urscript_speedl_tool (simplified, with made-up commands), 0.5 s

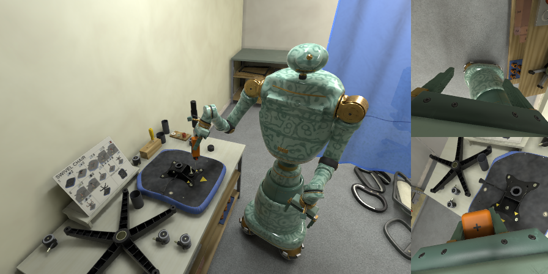R -99 742 992, -46 84 -30, -26 20 94, 42. L 403 967 680, -11 99 10, -71 -15 68, 110. Base. Camera 1745, -3 57 82, 100 5 0

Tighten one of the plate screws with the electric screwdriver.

right: speedl(in_tool([-0.048, 0.077, 0.024, 0.17, -0.12, -0.56]), a=5)
right: rq_move(182)
left: speedl(in_tool([0.000, 0.000, 0.000, 0.00, 0.00, 0.00]), a=5)
left: rq_move(0)
set_base([0.000, 0.001, -0.001])
